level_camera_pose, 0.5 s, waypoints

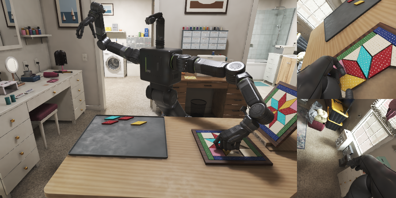R -434 40 1368, 0 100 0, -67 0 -74, 96, tips 15 -12 123, 21 106 124, 4 106 125, -13 107 122, -28 104 102. L 358 504 693, 0 100 4, 100 0 -1, 21, tips 17 -21 107, 17 -71 108, 6 -45 65, -10 -42 57, -22 -41 52. Base. Camera 514, 0 35 94, 100 -1 0
R392510592500600500433500426096t500500500i500500500m500500500r500500500l500500500 L589626423500600504600500499021t500500500i500500500m500500500r500500500l500500500 B500500500

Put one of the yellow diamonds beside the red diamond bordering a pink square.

L590626423501600504600499499025t499502500i500496500m500501500r500501500
